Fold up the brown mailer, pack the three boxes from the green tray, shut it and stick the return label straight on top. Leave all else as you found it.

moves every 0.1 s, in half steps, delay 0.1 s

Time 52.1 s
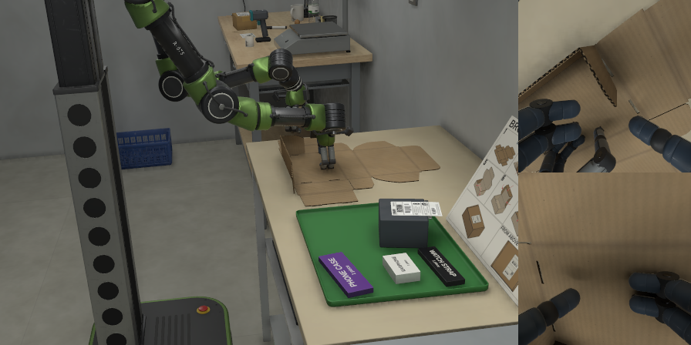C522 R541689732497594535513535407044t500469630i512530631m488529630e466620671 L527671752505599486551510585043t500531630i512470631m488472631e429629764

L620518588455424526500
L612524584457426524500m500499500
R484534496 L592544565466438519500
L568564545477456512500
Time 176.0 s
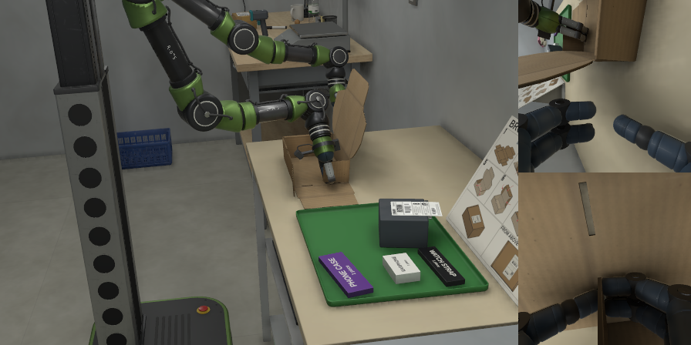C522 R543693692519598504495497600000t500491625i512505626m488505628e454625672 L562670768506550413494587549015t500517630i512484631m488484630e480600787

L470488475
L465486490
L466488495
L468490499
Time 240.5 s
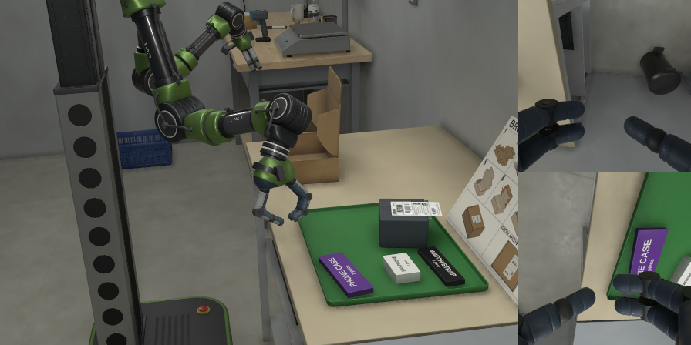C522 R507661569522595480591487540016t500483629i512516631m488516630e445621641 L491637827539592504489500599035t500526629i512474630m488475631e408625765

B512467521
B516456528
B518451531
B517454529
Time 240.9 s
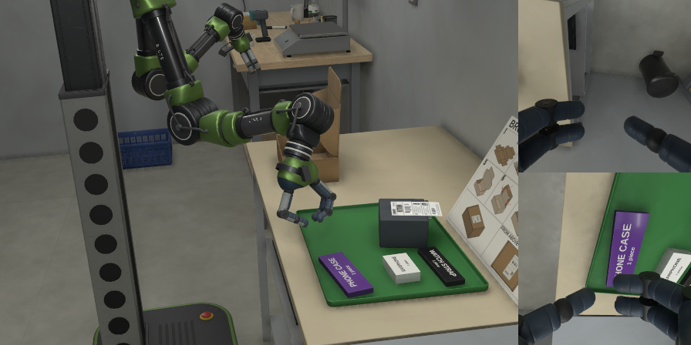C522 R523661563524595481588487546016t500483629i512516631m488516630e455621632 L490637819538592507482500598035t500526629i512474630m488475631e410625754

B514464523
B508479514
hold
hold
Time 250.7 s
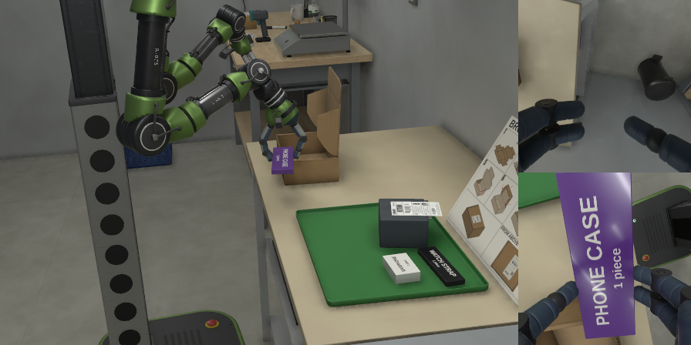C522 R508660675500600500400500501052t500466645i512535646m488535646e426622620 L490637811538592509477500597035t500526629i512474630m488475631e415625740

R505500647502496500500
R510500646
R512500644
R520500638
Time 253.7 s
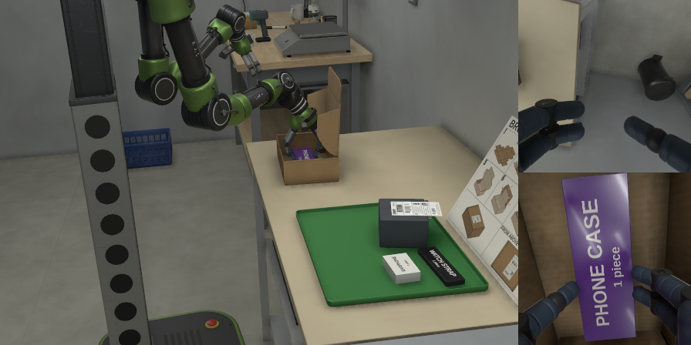C522 R526684730500600500400500495052t500466645i512535646m488535646e460622658 L490637812538592509477500597035t500526629i512474630m488475631e415625740

R498512498
hold
hold
hold
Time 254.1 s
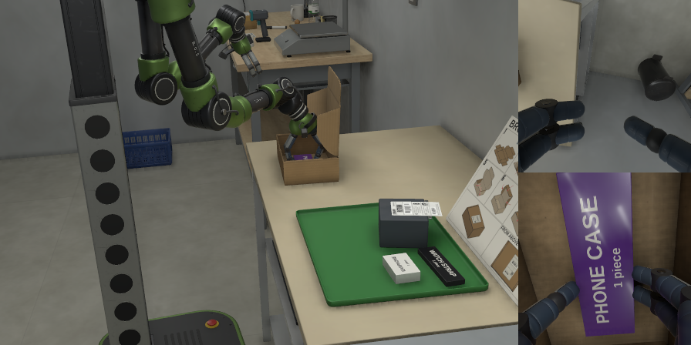C522 R526687730500600500400500495052t500466645i512535646m488535646e460621658 L490637812538592509477500597035t500526629i512474630m488475631e415625740

R500498498
hold
hold
R498500498
R498498498
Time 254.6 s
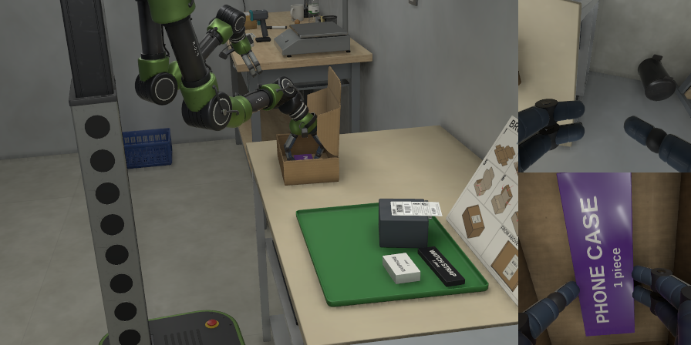C522 R526687730500600500400500495052t500466645i512535646m488535646e460621658 L490637812538592509477500597035t500526629i512474630m488475631e415625740

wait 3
Rt500510499i500491499m500491499
Rt500503500i500497500m500497500
Rt500499500i500501500m500501500
Rt500498500i500502500m500502500
Rt500497500i500503500m500503500
Rt500496500i500504500m500504500
Rt500493500i500506500m500506500
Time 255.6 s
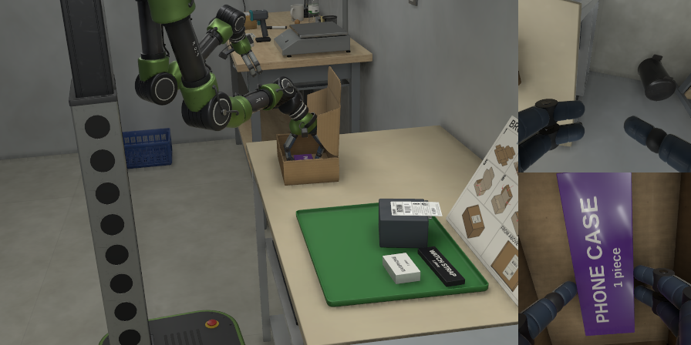C522 R526687730500600500400500495059t500462645i512538647m488538647e460621658 L490637812538592509477500597035t500526629i512474630m488475631e415625740

hold
Ri500503500m500503500
hold
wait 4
R497468497t500495500i500505500m500505500
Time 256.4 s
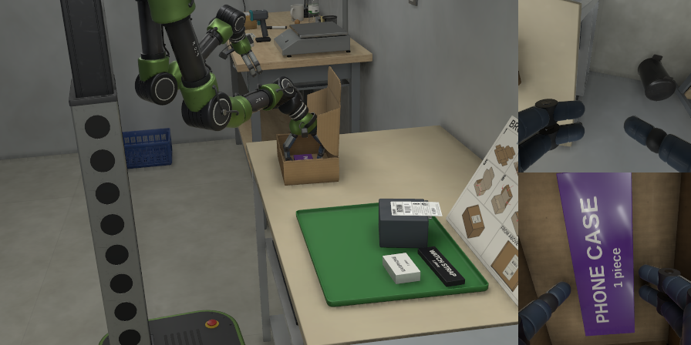C522 R526687730500600500400500495070t500456645i512543647m488543647e460621658 L490637812538592509477500597035t500526629i512474630m488475631e415625740

R495434497t500487500i500513500m500513500
R486396497t500482500i500518500m500518500
R473382494
R442392485
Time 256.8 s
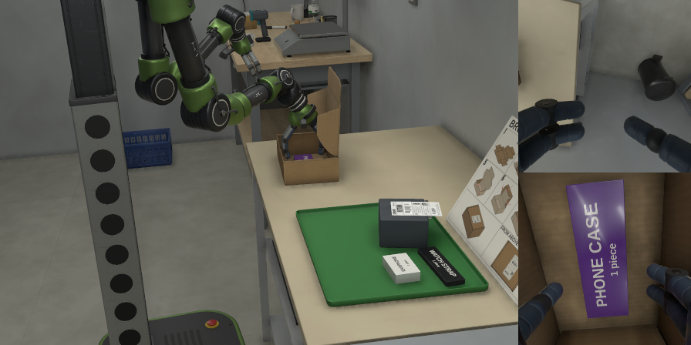C522 R525678729500600500400500495093t500445646i512554647m488554647e459622657 L490637812538592509477500597035t500526629i512474630m488475631e415625740

R415418466
R414450429
R433474390
R456490359
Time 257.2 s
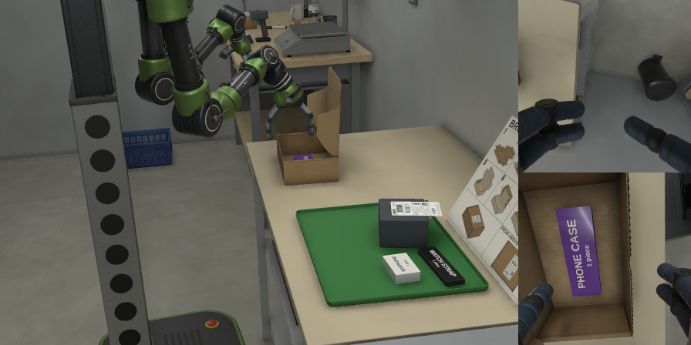C522 R514662724501600500400501495107t500437645i512561647m488561647e453624650 L490637812538592509477500597035t500526629i512474630m488475631e415625740

R474498344
R486500339
R492500338
R502498340498506500500
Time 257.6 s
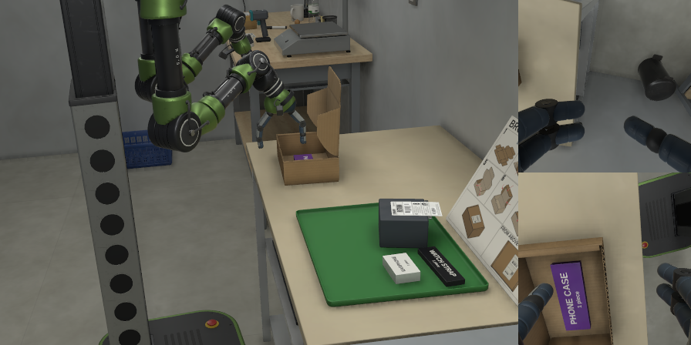C522 R508661698500600501400500495107t500437645i512561647m488562647e440625630 L490637811538592509477500597035t500526629i512474630m488475631e415625740

R513498345498514500500
R535498348498530500500
R554500352500542500500
R568500356500550500500
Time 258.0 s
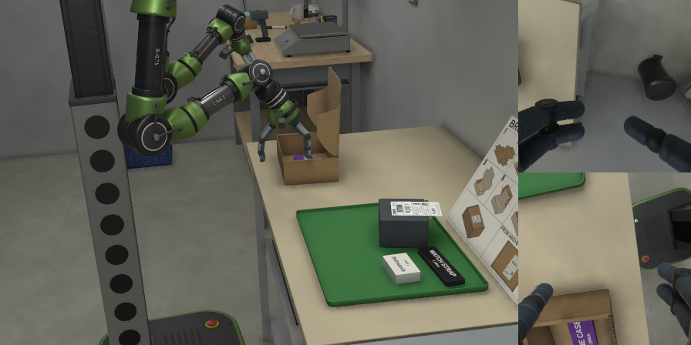C522 R510660670499600501400499502107t500437645i512562647m488562647e424622622 L490637811538592509477500597035t500526629i512474630m488475631e415625740

R574500357498554500500
R578498356496554499500
R578498356496554499500
R578498356498554500500
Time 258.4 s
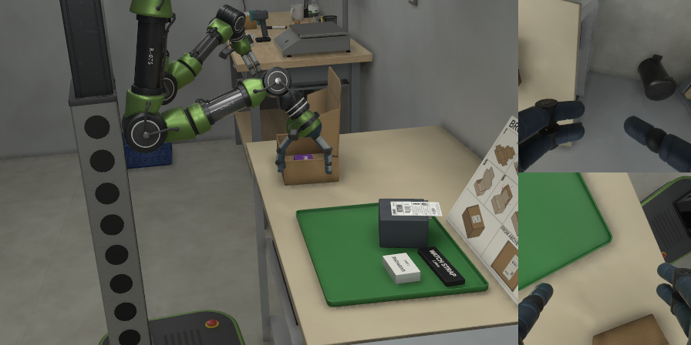C522 R523660644499600502406499534107t500437645i512562647m488562647e424623632 L490637812538592509477500597035t500526629i512474630m488475631e415625740

R576498355498554500500
R579498354498554500500
R579496354496554499500
R578496356496554499500
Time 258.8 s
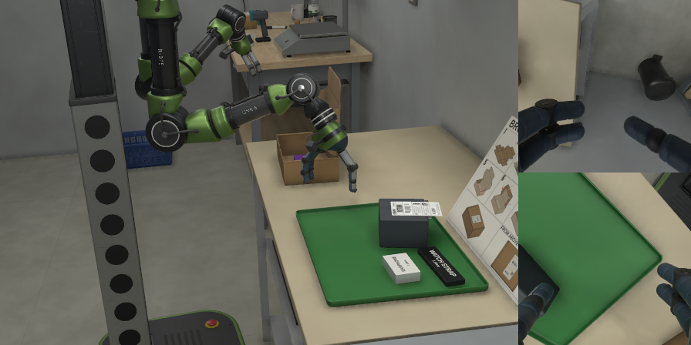C522 R537660619499600502422498562107t500437645i512562647m488562647e440625636 L490637812538592509477500597035t500526629i512474630m488475631e415625740

R578496356496554499500
R578496356498554500500
R578496356498554500500
R575496359498554500500
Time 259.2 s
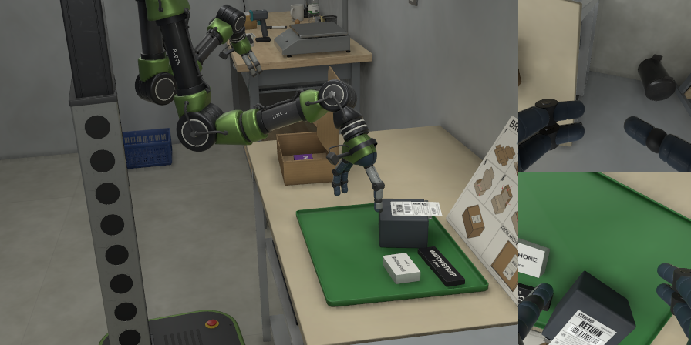C522 R551660593500600502446498584107t500437645i512562647m488562647e461624631 L490637811538592509477500597035t500526629i512474630m488475631e415625740

R574496367496554499500
R563494385496544499500
R549494411496532499500
R529494447498518500500
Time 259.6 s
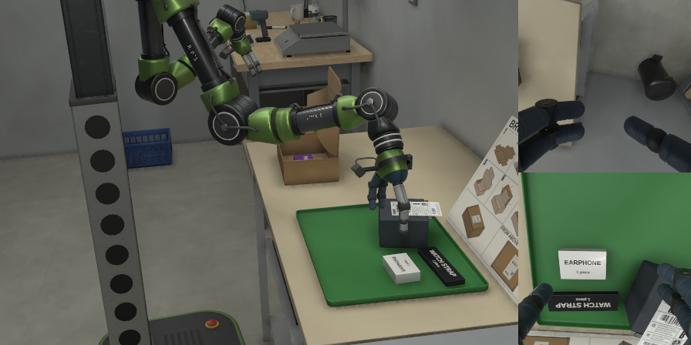C522 R564660569500600501475499597107t500437645i512562647m488562647e481616620 L490637811538592509477500597035t500526629i512474630m488475631e415625740

hold
hold
R500496502
hold
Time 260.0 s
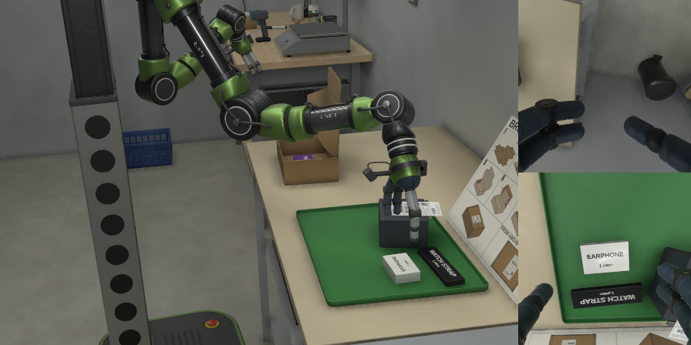C522 R567660562500600501483499599107t500437645i512562647m488562647e487613616 L490637811538592509477500597035t500526629i512474630m488475631e415625740

hold
hold
R500498502
hold
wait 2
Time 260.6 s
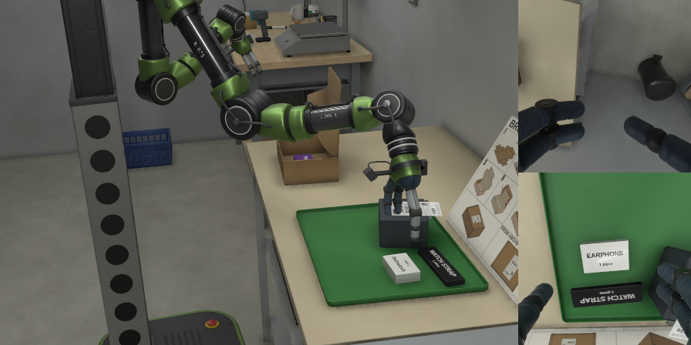C522 R568660562500600500483500599107t500437645i512562647m488562647e487613616 L490637811538592509477500597035t500526629i512474630m488475631e415625740

R498512502
R498530502498502500500
R497552503
R497564503
R497572503
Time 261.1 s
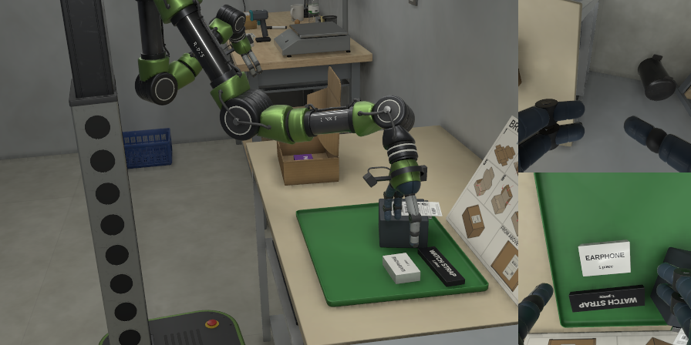C522 R568664563500600500484500599107t500437645i512562647m488562647e487613616 L490637811538592509477500597035t500526629i512474630m488475631e415625740

R495574503
R498574502
R498572502
R498560502
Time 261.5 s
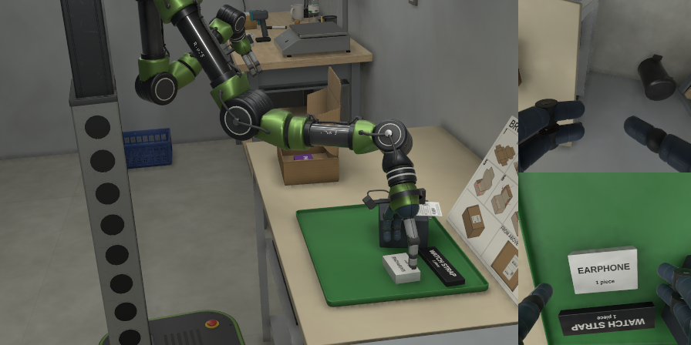C522 R568678563500600500484500599107t500437645i512562647m488562647e487613616 L490637811538592509477500597035t500526629i512474630m488475631e415625740

R498544502
R498524502
hold
hold
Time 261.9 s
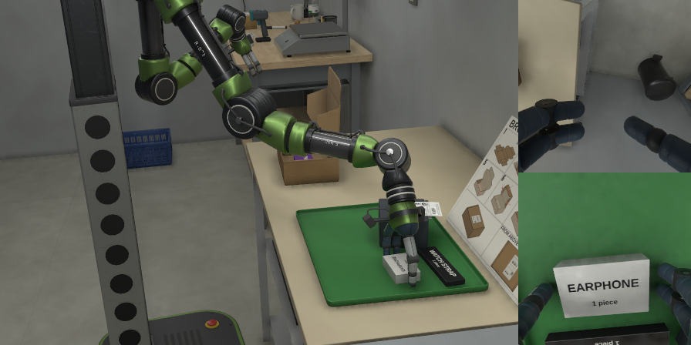C522 R568687563500600500484500599107t500437645i512562647m488562647e488612616 L490637811538592509477500597035t500526629i512474630m488475631e415625740

hold
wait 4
R496498499
hold
hold
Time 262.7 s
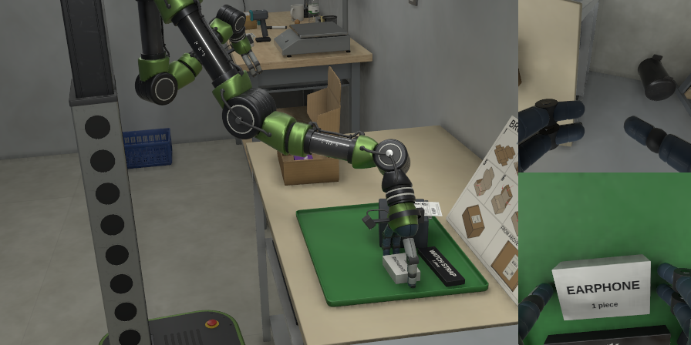C522 R567688563500600500484500599107t500437645i512562647m488562647e488612616 L490637811538592509477500597035t500526629i512474630m488475631e415625740

hold
Rt500505500i500496500m500496500
Rt500506500i500495500m500495500
Ri500495500
Rt500506500i500495500m500495500
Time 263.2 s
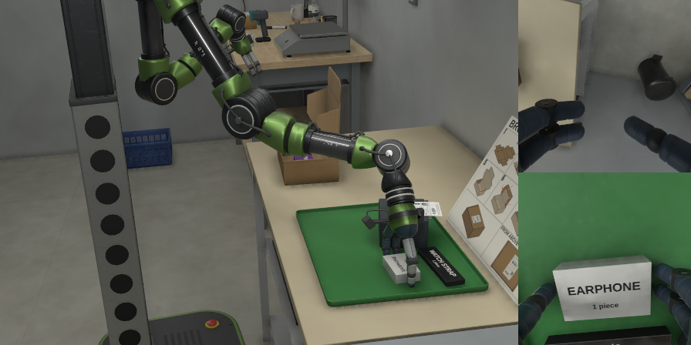C522 R567688563500600500484500599099t500442645i512558647m488558647e488612616 L490637811538592509477500597035t500526629i512474630m488475631e415625740

Rt500506500i500495500m500495500
Rt500506500i500495500m500495500
Rt500506500i500495500m500495500
Rt500506500i500495500m500495500
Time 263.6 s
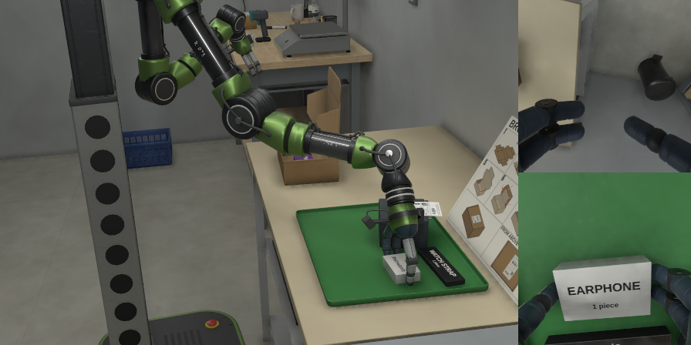C522 R567688563500600500484500599087t500448645i512552647m488553647e488612616 L490637811538592509477500597035t500526629i512474630m488475631e415625740

Rt500501500i500495500m500495500
Rt500501500i500499500m500499500
Rt500507500i500495500m500495500
Rt500514499i500491500m500491500
Rt500519499i500487500m500487500
Rt500517499
Rt500517499i500485500m500485500
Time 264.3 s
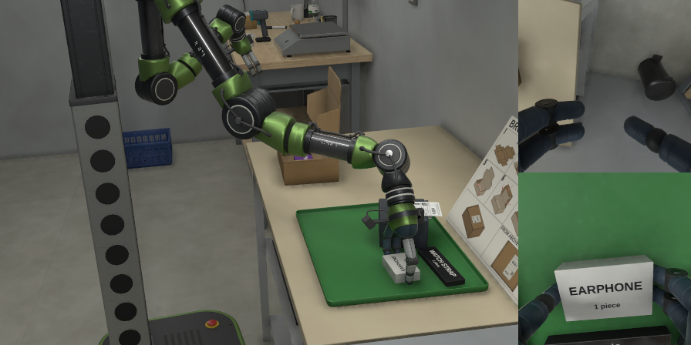C522 R567688563500600500484500599080t500453645i512550646m488550646e488612616 L490637811538592509477500597035t500526629i512474630m488475631e415625740

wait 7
R498466502
R498432502
R499396504
R496380507
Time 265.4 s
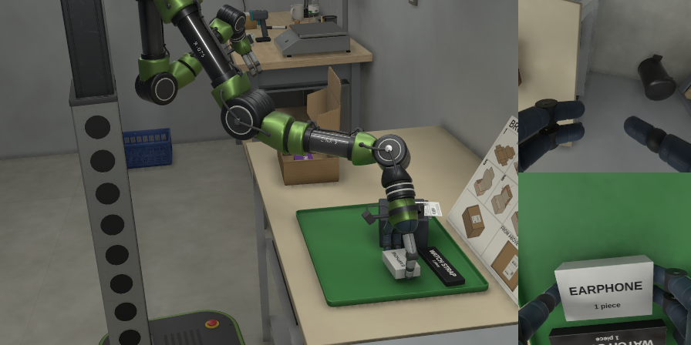C522 R567683563500600500484500599080t500453645i512549646m488550647e487613616 L490637811538592509477500597035t500526629i512474630m488475631e415625740

R490380518500496500500
R480394534502490500500
R464428566502476500500
R448460595502464500500
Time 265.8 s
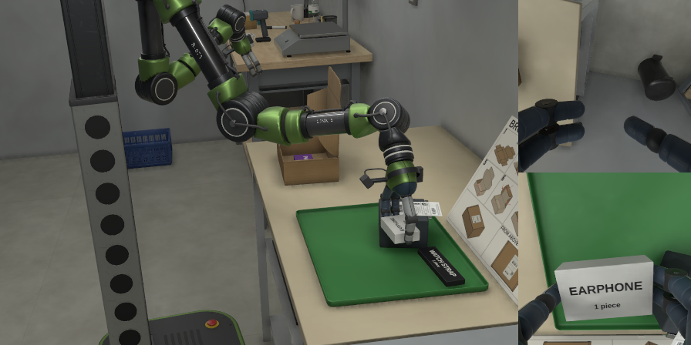C522 R566662566501600499482501598080t500453645i512549646m488550647e484615618 L490637811538592509477500597035t500526629i512474630m488475631e415625740

R436486617500454502500
R430496626500452502500
R429502630502452502500
R429504629502452500500
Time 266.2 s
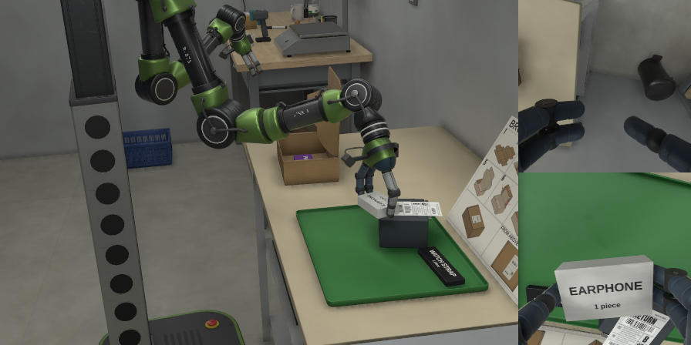C522 R556658584500600499458501591080t500453645i512549646m488550647e469622628 L490637811538592509477500597035t500526629i512474630m488475631e415625740

R431504630502452500500
R432504628502452500500
R431502630502452500500
R429504630502452500500
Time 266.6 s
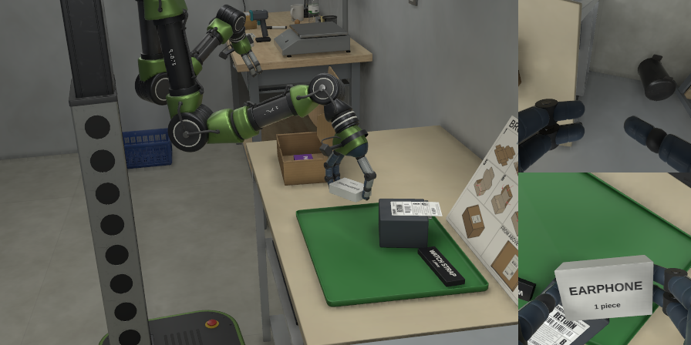C522 R544658608500600499433500574080t500453645i512549646m488550647e450625635 L490637811538592509477500597035t500526629i512474630m488475631e415625740

R429504630502452500500
R429504630502452500500
R432504628502452500500
R432504628502452500500
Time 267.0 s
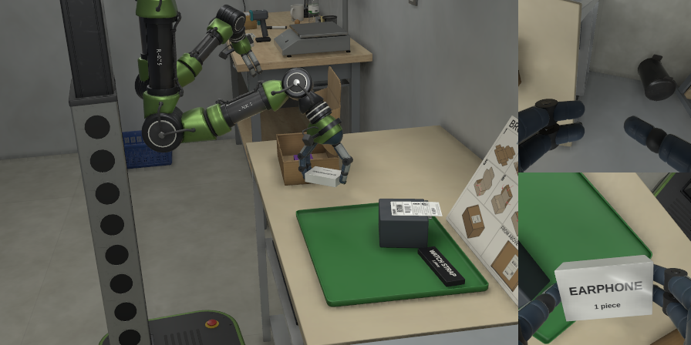C522 R531659631500600499414501552080t500453645i512549646m488550647e433625635 L490637812538592509477500597035t500526629i512474630m488475631e415625740

R430504628502452500500
R429504630502452500500
R431504630502452500500
R435504631504452501500
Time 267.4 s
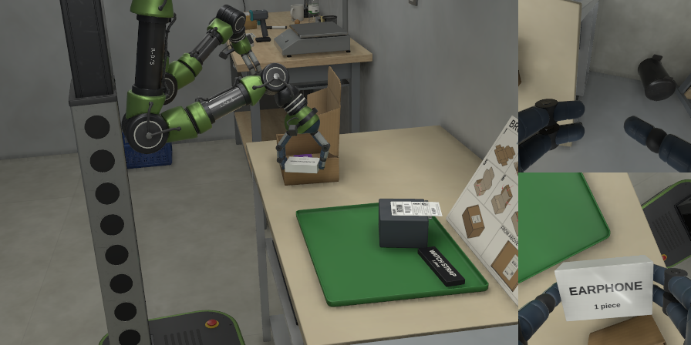C522 R519659654500600498403501524080t500453645i512549646m488550647e424623628 L490637812538592509477500597035t500526629i512474630m488475631e415625740

R447504634504458501500
R461504637502466500500
R480502641502480500500
R496502643
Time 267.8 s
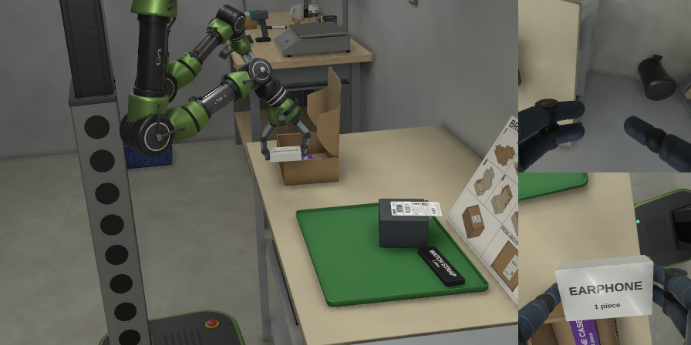C522 R509660677501600499400501498080t500453645i512549646m488550647e428623622 L490637811538592509477500597035t500526629i512474630m488475631e415625740

R510502646
R516502645
R526500639
R532502628
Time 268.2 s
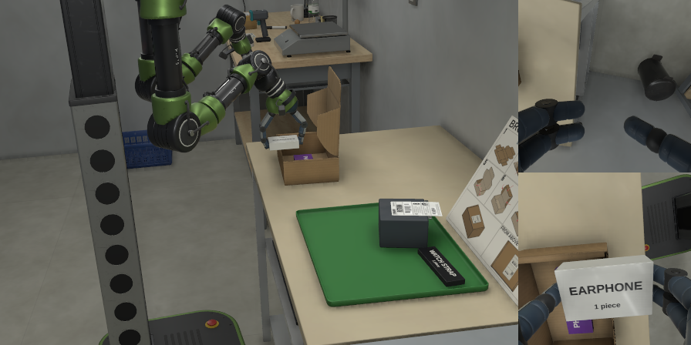C522 R510660703501600499400501494080t500453645i512549646m488550647e443625634 L490637812538592509477500597035t500526629i512474630m488475631e415625740

R538502603
R538504576
R527502543
hold
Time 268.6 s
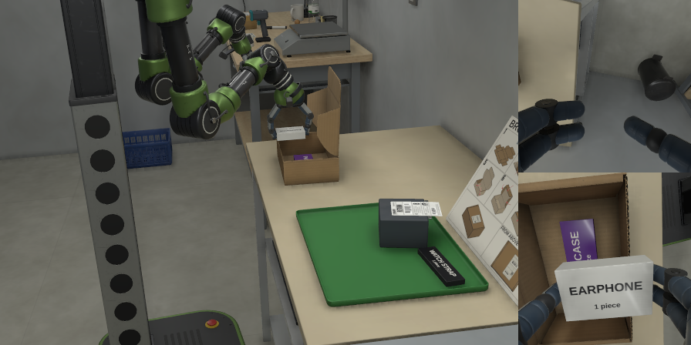C522 R516661723500600499400500494080t500453645i512549646m488550647e454624651 L490637812538592509477500597035t500526629i512474630m488475631e415625740

hold
hold
hold
hold
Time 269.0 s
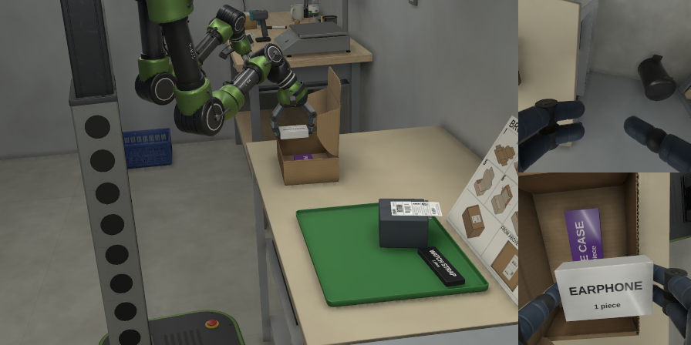C522 R518661725500600500400500494080t500453645i512549646m488550647e455623653 L490637812538592509477500597035t500526629i512474630m488475631e415625740

hold
hold
R499500496
hold
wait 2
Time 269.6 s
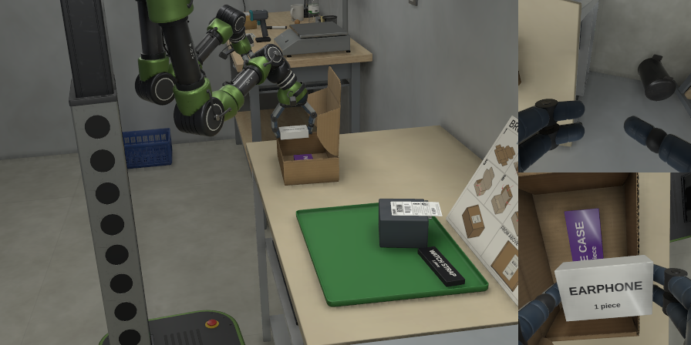C522 R518662725500600500400500494080t500453645i512549646m488550647e455623653 L490637812538592509477500597035t500526629i512474630m488475631e415625740

R511506498
R525514500
R539528499500500502500
R544540498
